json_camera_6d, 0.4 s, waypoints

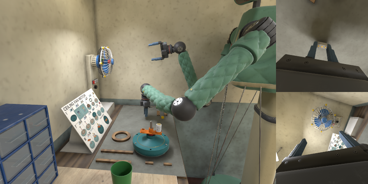R 103 -300 1266, -97 11 23, 23 77 60, 110. L 62 177 1328, 0 96 27, 14 27 -95, 32. Base. Camera 1403, 0 -96 -27
{"right": {"position": [0.103, -0.300, 1.266], "rotation": [0.110, -0.634, 0.765, 0.230, 0.765, 0.601], "gripper": 0.110}, "left": {"position": [0.062, 0.177, 1.328], "rotation": [0.990, -0.041, 0.136, 0.142, 0.268, -0.953], "gripper": 0.032}, "base": [0.000, 0.000, 0.000]}

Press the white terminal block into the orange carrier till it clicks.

{"right": {"position": [0.103, -0.300, 1.265], "rotation": [0.110, -0.635, 0.765, 0.230, 0.765, 0.602], "gripper": 0.110}, "left": {"position": [0.047, 0.174, 1.174], "rotation": [0.999, -0.017, 0.044, 0.047, 0.276, -0.960], "gripper": 0.000}, "base": [0.000, 0.000, 0.000]}
